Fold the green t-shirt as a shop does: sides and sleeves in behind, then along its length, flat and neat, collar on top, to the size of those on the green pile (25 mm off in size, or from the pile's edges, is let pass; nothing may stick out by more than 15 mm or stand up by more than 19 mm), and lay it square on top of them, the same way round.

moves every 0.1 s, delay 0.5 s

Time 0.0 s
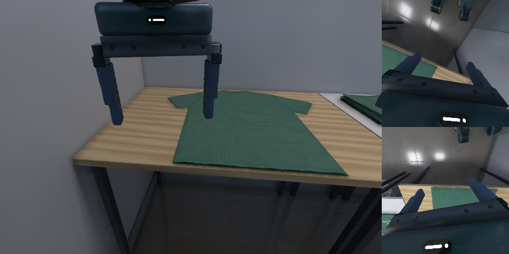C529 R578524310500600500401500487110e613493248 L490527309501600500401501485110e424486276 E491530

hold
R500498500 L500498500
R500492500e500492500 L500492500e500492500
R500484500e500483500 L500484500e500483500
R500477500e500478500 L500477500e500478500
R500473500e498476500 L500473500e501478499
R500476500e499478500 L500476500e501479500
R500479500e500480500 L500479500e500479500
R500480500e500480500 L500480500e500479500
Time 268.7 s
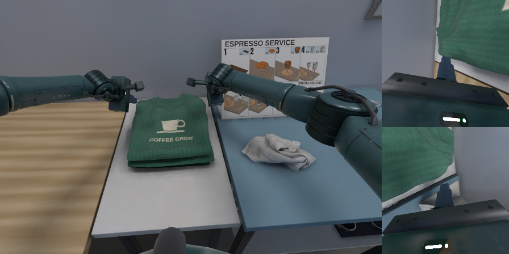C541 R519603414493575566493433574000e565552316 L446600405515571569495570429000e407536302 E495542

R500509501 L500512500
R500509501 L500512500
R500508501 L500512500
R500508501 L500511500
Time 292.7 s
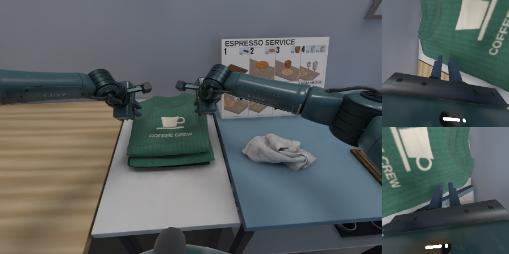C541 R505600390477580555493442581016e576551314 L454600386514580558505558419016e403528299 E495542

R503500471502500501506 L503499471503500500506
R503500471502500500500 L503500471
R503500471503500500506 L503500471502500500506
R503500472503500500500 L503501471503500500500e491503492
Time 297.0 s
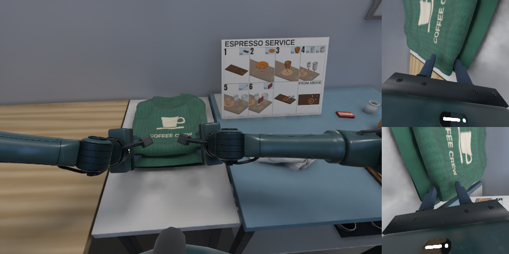C541 R507610357475569568494429570046e592562304 L457611353513570571506571429047e389536289 E495542

R500502501500500500490 L500502501500501500490
R500502501500500500492 L500501501500501500493
L499501501
R500501500
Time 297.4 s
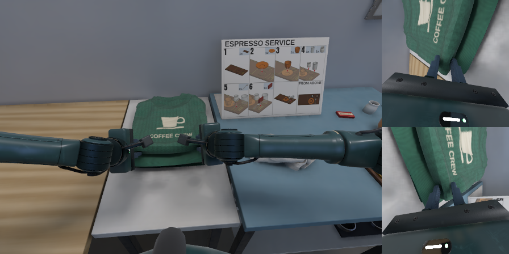C541 R507611358475569568494429570025e592562304 L457611354513570571506571429024e389537290 E495542

R500501500
R500501500500500500497 L500501500500500500496
R500500500500500500497
hold
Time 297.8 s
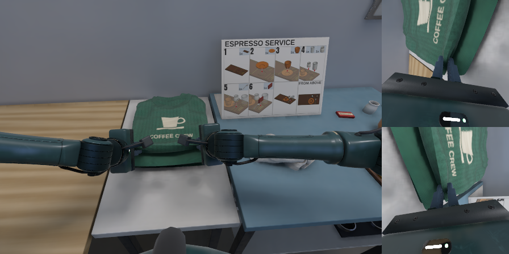C541 R507612358475569568494429570010e592562304 L457612354514570570505570429011e389537290 E495542

hold
hold
hold
hold
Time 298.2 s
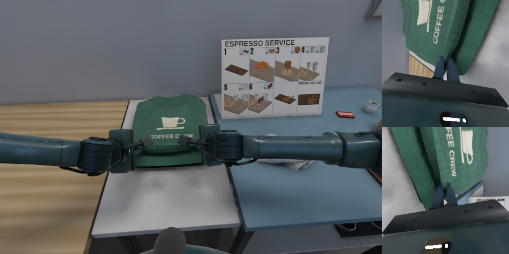C541 R507612358475569568494429570009e592562304 L457612354514570570505570429009e389537290 E495542

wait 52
L500499500
R501499499
R501499499499500500500e501494502 L501498499501499500500
R501498499e501494502 L501498498
R501499498 L501499498
R501500497 L501499498
R501500497 L501500497
R501500497 L501501497
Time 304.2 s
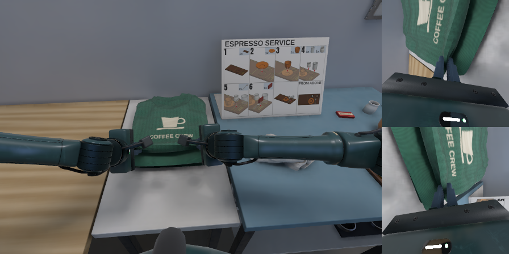C541 R507612358475569568494429570009e592561304 L457612354513570571506571429009e389537290 E495542

R501500497 L501501497
R501501497 L501500496
R501501496 L501500496
R501500496 L501500497
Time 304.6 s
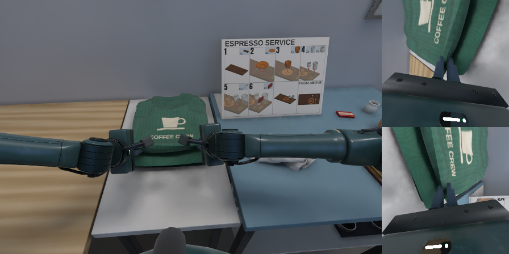C541 R507611357475570567494430571009e593561304 L458611353513569571506571430009e389537290 E495542

R501500496 L501500497
R501501497 L501501497
R502501497 L501501496
R502500496 L501500496
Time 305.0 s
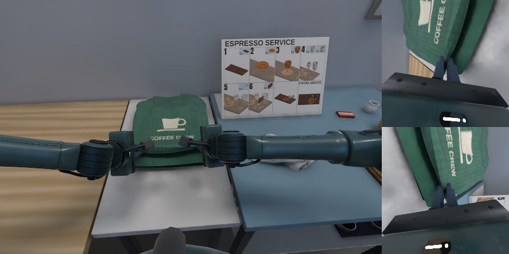C541 R508611356475570567494430571009e593561304 L458611351513569571506571430009e389538289 E495542

R501500496 L501500497
R501501497 L501500497
R501501497 L501501497
hold
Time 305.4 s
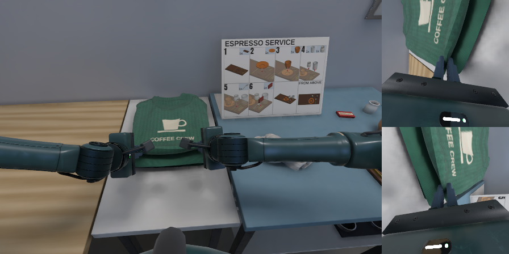C541 R508611354475570567494430571009e594561303 L458611350513569571506571430009e389538289 E495542

hold
hold
hold
hold
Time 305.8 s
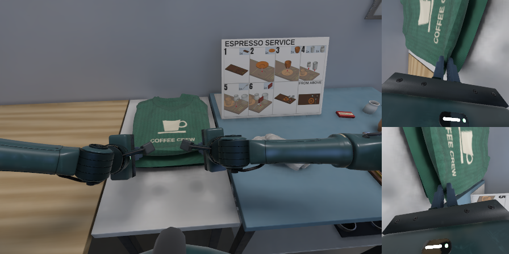C541 R508612353475570567494430571009e594561303 L459611349513569571506571430009e388538289 E495542

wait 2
R500500499 L500499499
R500499497 L500499497e500497501
R500499496 L500500496499500500500
R501500496 L500500496
R501500496 L500500496
R500500496 L500500496
R500500496 L500500496
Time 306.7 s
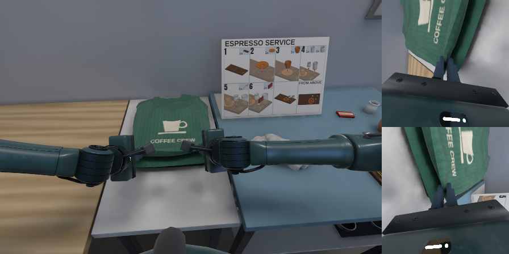C542 R509612352475570567494430571009e595562303 L459611348513569571506571430009e388538289 E495542

R500500496 L500500496499500500500
R500499496499500500500 L500500496
R500499497 L500499496
R500499497 L500499496
